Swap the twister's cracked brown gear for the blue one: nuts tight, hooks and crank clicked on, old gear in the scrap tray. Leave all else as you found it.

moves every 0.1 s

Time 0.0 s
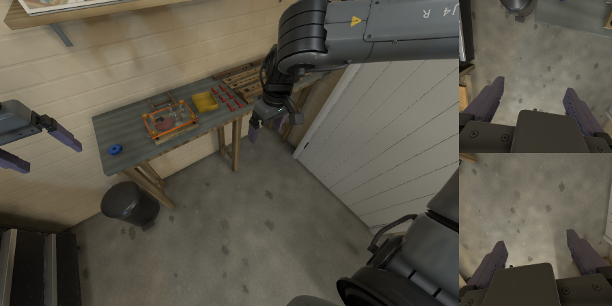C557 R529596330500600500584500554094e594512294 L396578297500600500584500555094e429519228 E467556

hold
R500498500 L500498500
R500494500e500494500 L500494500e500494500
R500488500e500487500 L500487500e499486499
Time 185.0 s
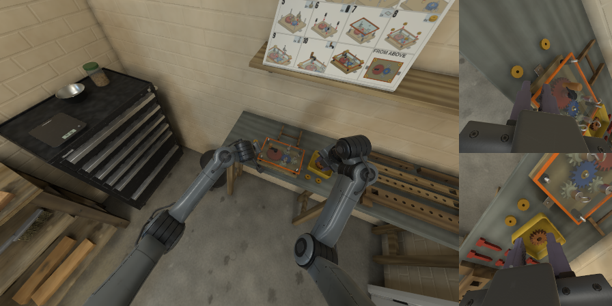C556 R604650330512596526448484584035e564641249 L530657358529580553590458515025e452626264 E500556

R526524479490464494500 L496505528495516521500
R514535487486458495500 L499505522497512513500
R505535493486462497500 L499505512498507506500
R501526497490472499500
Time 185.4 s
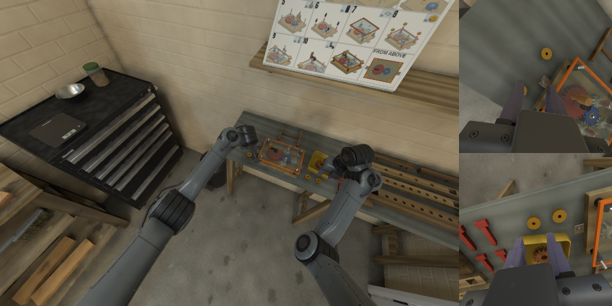C556 R610664325506599513411500545035e565640250 L529659366522586545597475501035e462608273 E500556

R499514498494485500500
R499505499498495500500 L499500500
hold
hold
hold
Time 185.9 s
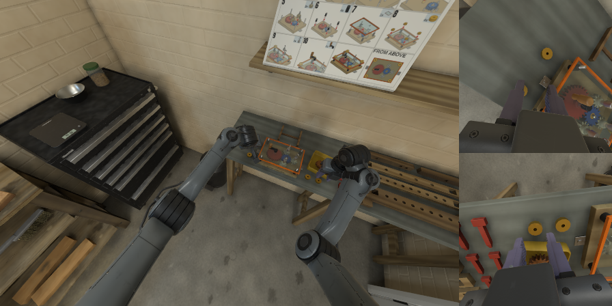C556 R609666325505599510407501537035e566639251 L529659366522586545597474501035e462608273 E500556

hold
L500501500
hold
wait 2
R500513500496517503500
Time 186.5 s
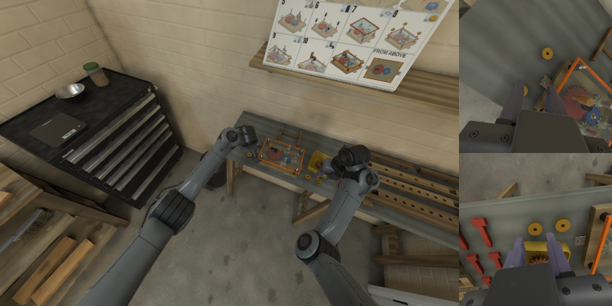C556 R609666325505599510407501537035e566639251 L529659366522586545597474501035e462608273 E500556

R500526499493532506500
R500527498493526505500
R500520499496513503480
R500511500499505501500 L499500500
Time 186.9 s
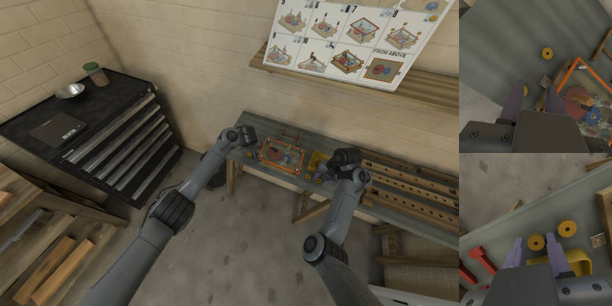C556 R609676324500600500425500567035e572640249 L529659366522586545597474501035e462608273 E500556

hold
R500500500500500500500
hold
R500500500
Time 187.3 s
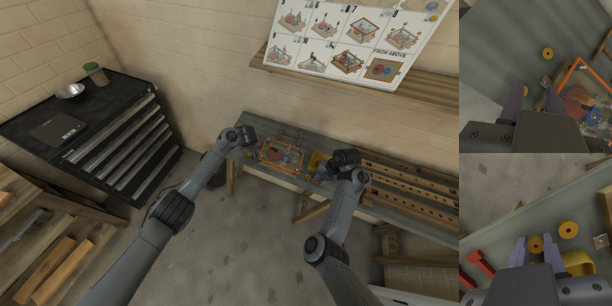C556 R609677324500600500426500568026e572640249 L529659366522586545597474501035e462608273 E500556

R500498500
R500487501502496498500
R500473502506492497500
R499461506509487495500
